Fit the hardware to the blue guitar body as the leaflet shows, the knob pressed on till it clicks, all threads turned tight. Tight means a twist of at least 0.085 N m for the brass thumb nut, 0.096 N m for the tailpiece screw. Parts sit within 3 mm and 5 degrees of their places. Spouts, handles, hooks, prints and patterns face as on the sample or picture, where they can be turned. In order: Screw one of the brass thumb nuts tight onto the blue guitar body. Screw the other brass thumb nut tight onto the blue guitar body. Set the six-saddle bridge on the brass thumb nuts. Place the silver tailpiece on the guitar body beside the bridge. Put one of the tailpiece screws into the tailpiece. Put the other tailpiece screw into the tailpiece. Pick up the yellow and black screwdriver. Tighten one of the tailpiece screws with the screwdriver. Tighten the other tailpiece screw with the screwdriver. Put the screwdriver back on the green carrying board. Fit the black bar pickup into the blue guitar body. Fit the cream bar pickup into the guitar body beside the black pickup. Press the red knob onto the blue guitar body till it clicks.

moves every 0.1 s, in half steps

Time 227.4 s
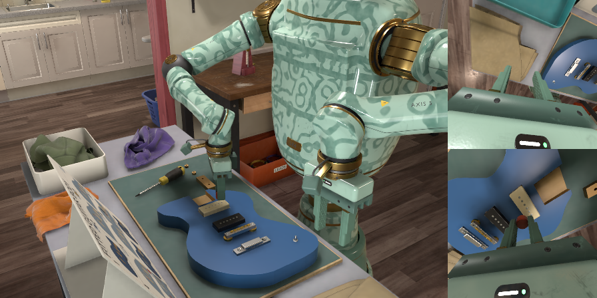C527 R495660494499600501482499598023e463589561 L544622401500600499442501581045e614553391

R584500437500480500500
R583500439498480499500e529502408
R585500440498482499500e535498410
R584500437500482500500e545504413
R584500437500480500500
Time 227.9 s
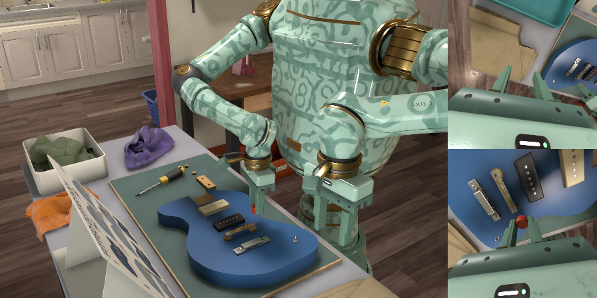C527 R518660477498600501465498594023e473590535 L544622401500600499442501581045e614554391

R584500437500480500500
R583500439498480499500
R571502448498484499500
R556504458498488499500
R535508474500492500500
